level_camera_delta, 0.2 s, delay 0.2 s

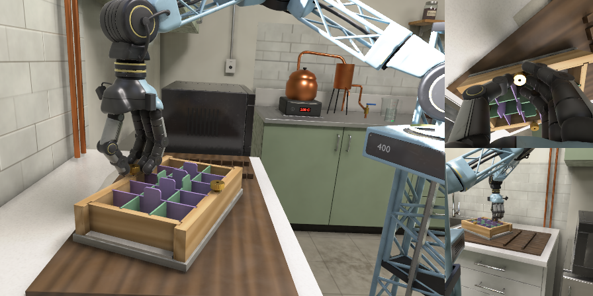R -176 219 645, 0 100 1, 60 -1 80, 22, tips 0 -22 175, 30 14 176, 0 23 178, -30 14 176. Camera 331, 2 26 96, 100 -6 0

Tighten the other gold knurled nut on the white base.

R500500502500588501485t500509497i500500500m500491498r500500500
